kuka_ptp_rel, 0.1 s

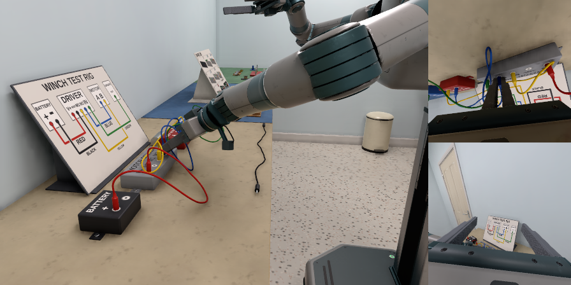R joints 69 58 -50 140 39 -46 -112, 592 -116 1267, 74 66 -7, 63 -73 -25, 128. L joints 73 55 -100 107 16 -37 74, 732 267 862, 77 -25 -59, 31 95 0, 10. Torso joints 710. Camera 409 1128 1187, 20 -93 -32, -98 -21 0

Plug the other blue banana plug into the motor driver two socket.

L: PTP_REL {A1 -0.10, A2 0.02, A3 0.09, A4 0.02, A5 -0.18, A6 -0.03, A7 0.09}
L: GRIP(20.9)
